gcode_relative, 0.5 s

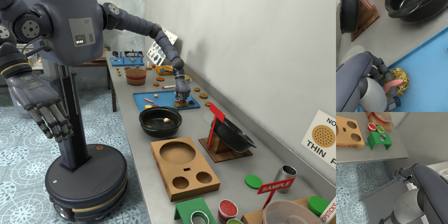R 455 -423 264, 0 0 -100, 100 0 0, 96, tips 15 -12 123, 21 106 124, 4 106 125, -13 107 122, -28 104 102. L 489 309 24, 0 0 -100, -75 66 0, 3, tips 18 -33 107, 18 -57 108, 6 -44 66, -9 -41 59, -21 -40 54. Base. Camera 898 -672 582, -37 77 -51, 88 48 8

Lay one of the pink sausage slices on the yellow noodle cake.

T2 G91 G1 X0.5 Y0.1 Z-1.0 A0.0 B0.0 C0.0 S0.0
T2 M100 (thumb) -0.9 3.3 1.1
T2 M100 (index) -1.1 -3.2 1.1
